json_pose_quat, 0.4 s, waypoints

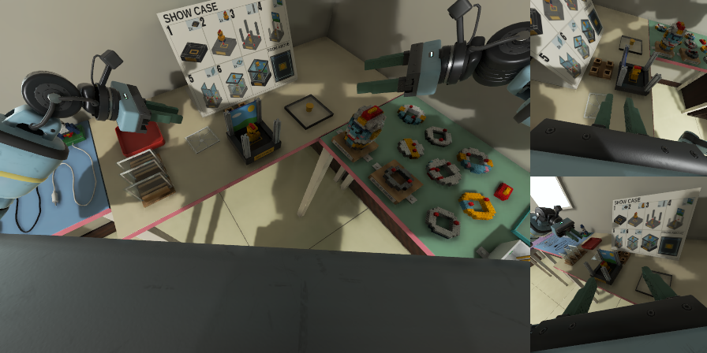R 608 -199 251, 33 85 -41, 93 -36 0, 80. L 553 247 168, 46 -64 -62, -82 -58 -1, 21. Base. Head 3 60. Camera 184 3 525, 50 3 -87, 5 -100 0
{"right": {"position": [0.608, -0.199, 0.251], "rotation": [0.308, -0.691, -0.476, -0.450], "gripper": 0.080}, "left": {"position": [0.553, 0.247, 0.168], "rotation": [0.199, 0.798, -0.416, 0.389], "gripper": 0.021}, "base": [0.000, 0.000, 0.000], "head": [0.052, 1.049]}

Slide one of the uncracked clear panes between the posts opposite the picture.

{"right": {"rotation": [0.308, -0.691, -0.475, -0.449]}, "left": {"position": [0.474, 0.368, 0.123], "rotation": [0.198, 0.796, -0.428, 0.381]}, "head": [0.054, 1.048]}
